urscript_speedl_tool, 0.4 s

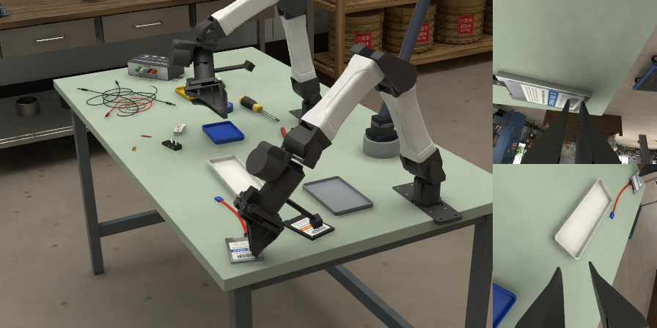R -87 738 1973, 6 72 -69, -20 -67 -71, 35. L -8 839 1416, -60 79 -14, 23 0 -97, 14. Camera 860, -1 41 91, 100 3 0

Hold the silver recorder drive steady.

speedl(in_tool([0.007, 0.119, 0.151, 0.27, 0.10, -1.29]), a=5) # right
rq_move(157) # right
speedl(in_tool([-0.015, -0.058, 0.012, 0.04, -0.02, 0.02]), a=5) # left
rq_move(207) # left
